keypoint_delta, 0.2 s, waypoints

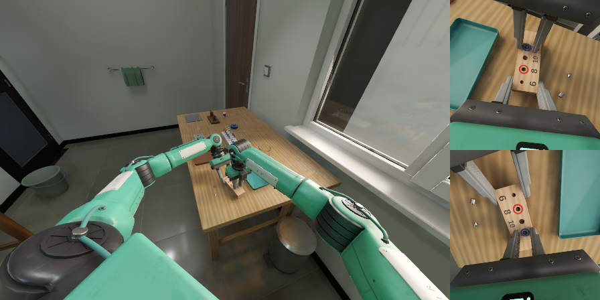R 60 555 483, 0 100 0, 89 0 46, 20. L 13 577 544, 36 74 -56, -85 1 -53, 45. Camera 598, 0 59 81, 100 0 0

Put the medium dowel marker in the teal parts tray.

R500502498500500502500500503 L499501501510499505493498495
